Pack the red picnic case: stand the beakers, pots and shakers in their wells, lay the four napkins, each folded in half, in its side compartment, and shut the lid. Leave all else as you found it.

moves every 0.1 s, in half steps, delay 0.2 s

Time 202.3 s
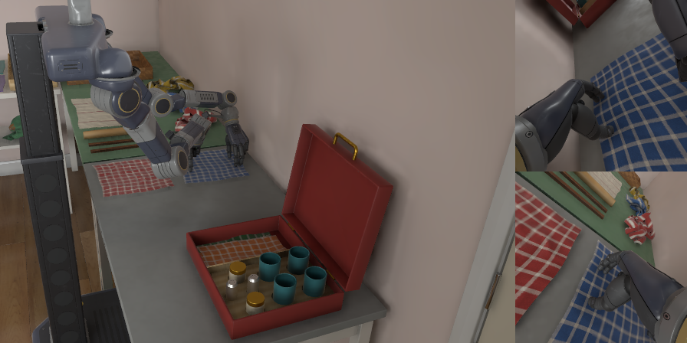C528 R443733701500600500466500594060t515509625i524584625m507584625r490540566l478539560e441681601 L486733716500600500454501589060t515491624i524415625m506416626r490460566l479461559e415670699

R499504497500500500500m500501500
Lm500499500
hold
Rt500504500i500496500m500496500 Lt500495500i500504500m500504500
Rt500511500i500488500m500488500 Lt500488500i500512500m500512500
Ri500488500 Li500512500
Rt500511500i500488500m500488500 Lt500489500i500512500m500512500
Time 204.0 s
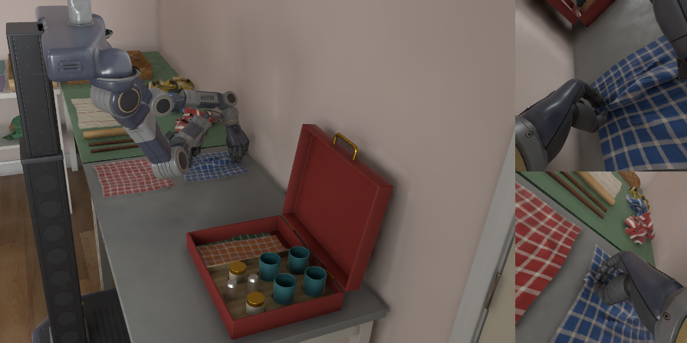C528 R443734701500600500466500594002t517540620i523557623m506557622r490540561l479540555e441681601 L487734716500600500454500589000t516459621i523446623m506446623r490460563l479461557e415670699

Ri500495500m500495500r500501497l500500498 Lt500501501m500501501r500499497l500500498
Rt500503500l500501498 Lt500502501i500502500l500500498
Rt500501501i500496500m500497500 Lt500503501m500500501r500499497
Rt499498501i500498500m500499501r500501499l500501499 Lt500503502i500501501r500499499l500499499
Rt499497501m500500501r499502499l500501499 Lt499503502r500499500l500499501
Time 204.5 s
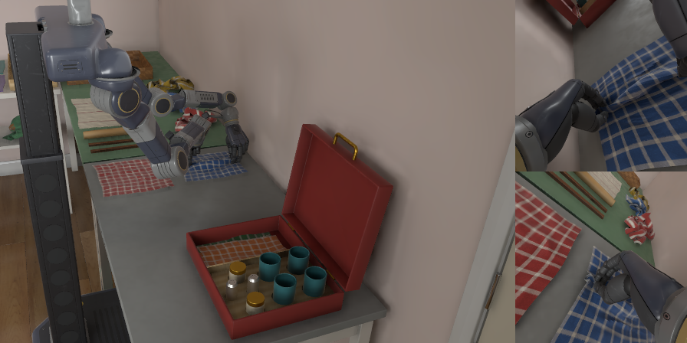C528 R443733701500600500466500594000t517541621i523553624m506552622r490541557l479541552e441681601 L486733716500600499453501589000t516461622i523447624m506447624r490459559l479460553e415670699

Rt499496502i500499501m500501501r499502500l500501500 Lr500500502l500500502
Rt499496502i501500501r500500502l500500501 Li501501500r500501503l500501503
Rt500496502i501501501m500502501r500499503l501499503 Lm501501501r500501503
Ri501501500m500500501r500499503 Lr500501503l501500502
Rm500500501r500499503l501499503 Li500501500l501500502
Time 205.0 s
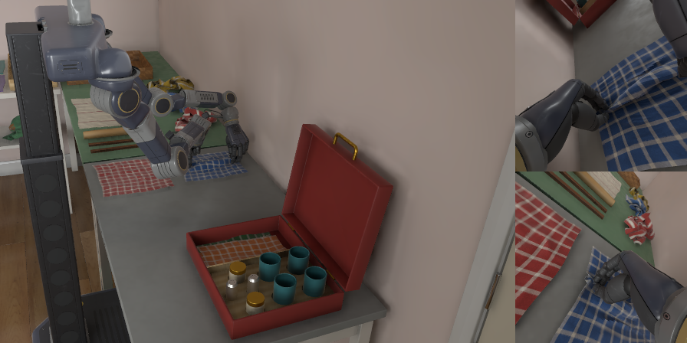C528 R443733701500600500466500594000t515537623i523552625m506552624r490542558l478542552e441681601 L487733716501600499453501588001t516464624i523448625m506447624r490459561l478460555e415670699

Rr500499503l500499503 Lm500501500r500500502
Rt501500500i500499500m500499499r500499503 Lt500498500i500502500m500502500
Rt501506498i499496499m500496498r500500501 L496502498t500491497i499505498m499505498r500500499
R497502497t502513496i498493498m500493497r500501498l501500498 Lt501484494i498509497m499508496r500500497l500500498
Rt502515494i498492497m499493496r500500497l501501498 Lt502481493i497510496m499509495
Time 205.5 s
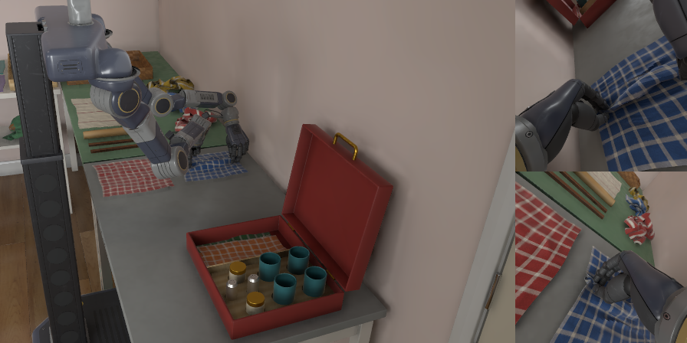C528 R443733701500600500466500594000t515537623i524552624m506552624r490540562l478540556e441681601 L487733716501600499453501589000t516464624i524449625m507448625r490459564l479460557e415670699

Rt502514495m499494497r500500497l501501498 L496500498r500500497l501500498
R499502497i498492497m499494497r500501497l500501498 Lr500500497l501499498
Rr500501497l500500498 Lm499508496l501499498
Rt502512495l500500498 Li498510496r500499497l500500498
Rt502513495i498492497m500494497r500501498l500501498 Ll500500498
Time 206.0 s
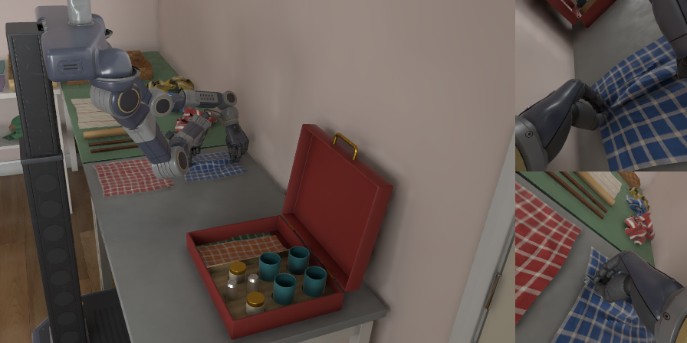C528 R443733701500600500466500594000t515541622i523550624m505549623r490541558l479541553e441681601 L486733716500600499453501589000t516461624i523450625m506451624r490460559l479460554e415670699

hold
Rm500495498 Lt501482493i496510496r499499499l500499499
Rr499501499 Ll500499499
Ri498493497m500494497 Lr499499499
Lm499507496r500499499
Li497511496
hold
R499496497 L498496499
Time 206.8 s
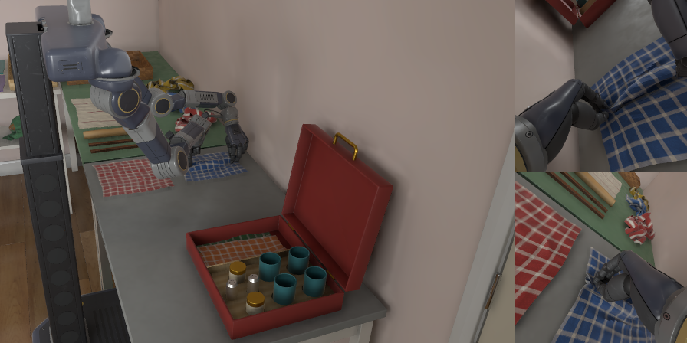C528 R443733701500600500466500594000t515544621i523549624m505548623r490543556l478542551e441681601 L486733716500600499454501589000t516461624i523450625m506452624r490458556l478459551e415670699

R499492497 L498492499t502481493m500507497
R498488499 L499488497
R498482499 L499482497
R499478497t502510496i498492497 L499478497m499508496
R499476497 L499476497i497511495
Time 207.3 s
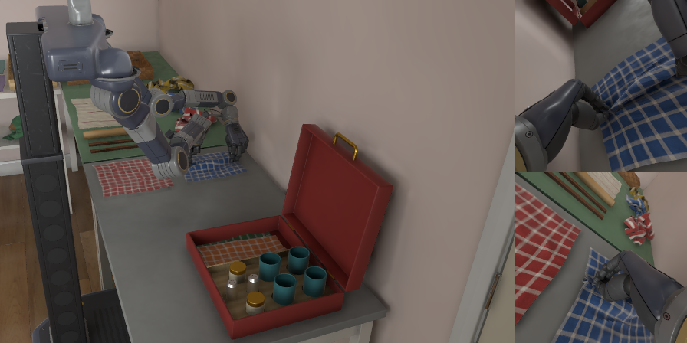C528 R443732701500600500466500594000t515544621i523549625m505548623r490543556l478542551e441681601 L486731716500600500453500589000t516462624i523450625m507452624r490457556l478459551e415671699

R499476497 L499476497t501480492
R501476498t502511496m500494497 L499478497i497512495
R501478498 L497478497
R499480497 L497478497
R499488497
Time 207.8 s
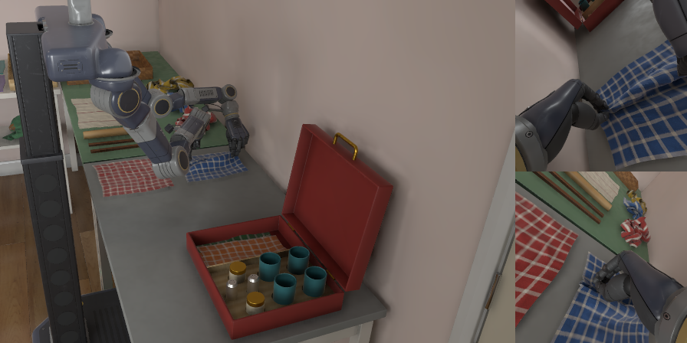C528 R443726701500600500466500594000t515544621i523549625m506548623r490543556l478542551e441681601 L486726716500600500454500589000t516462624i523450626m508452625r490457556l478459551e415671699

Rt501502499i499497498m499498499r500501498l500501498 L499496497
Rt500495501i501500500m499502501r500501499l500500499 Lr500499500
Rr500500502l501499501
Rr500499504l501498503
Rr500498504l501499503
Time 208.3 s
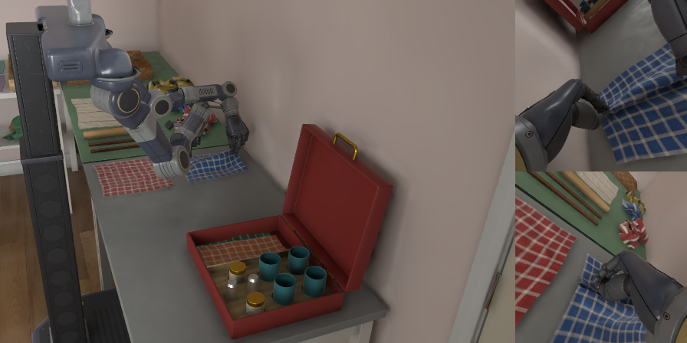C528 R443724701500600500466500594000t515543622i524550625m506548624r490544554l478543550e442680601 L486723716500600500454500589000t517462624i524451625m508452625r490457556l478459551e414671699

R500500496t500497501i499501500m500502501
R499504491t500489502i501511502m501513502r500498503l500500503
R500506489t500477502i502525502m501526502r500498504l500499503
R501508487t500474501i501527500m500528500r500499506l500499503
R500506489i498517499m500520499r500500505
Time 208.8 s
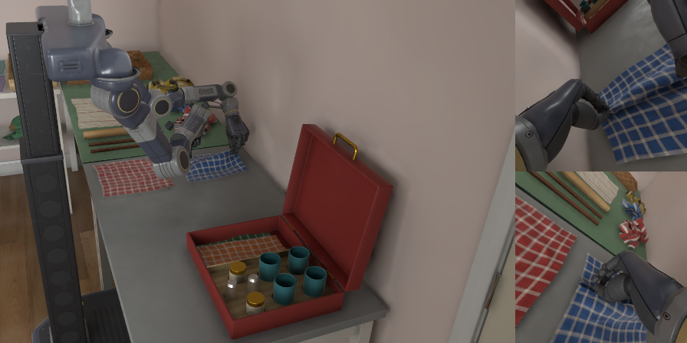C528 R443724700500600500466500594008t515534624i525556626m506557626r490541560l478541554e442681600 L486723716500600500454501589000t517462624i524451625m508452625r490457556l478459551e414671699

R499504493i498512499m500510499r500500502l500500502
Ri499506499r500500501
Rl501500502
hold
hold
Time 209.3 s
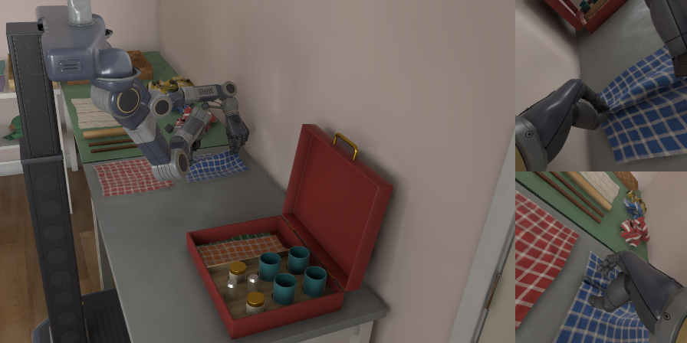C528 R443726698500600500466500594056t515511624i524581626m506583626r490540565l478540558e441682599 L486723716500600500454500589000t517462624i524451625m508452625r490457556l478459551e414671699

Rl500499501
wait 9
R499510497
R499520497
R499522497
R499520497
